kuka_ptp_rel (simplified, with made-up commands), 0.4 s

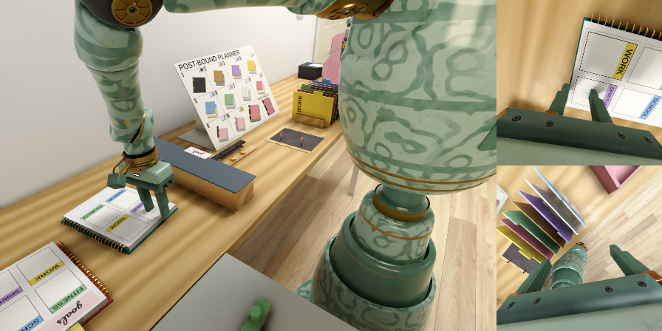R joints 99 47 -103 105 -119 95 -152, 465 -232 998, 0 0 -100, 0 -100 0, 110. L joints 73 98 -120 98 -104 47 -65, 198 569 810, -4 -4 -100, 78 62 -6, 38. Torso joints 371. Base. Camera -336 580 1232, 77 -35 -53, -42 -91 -1

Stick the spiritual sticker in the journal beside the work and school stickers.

R: PTP_REL {A1 -0.02, A2 0.07, A3 0.00, A4 0.01, A5 0.00, A6 -0.04, A7 -0.03}
L: PTP_REL {A1 0.39, A2 0.45, A3 1.65, A4 -0.30, A5 -0.08, A6 1.85, A7 -1.31}
L: GRIP(37.5)
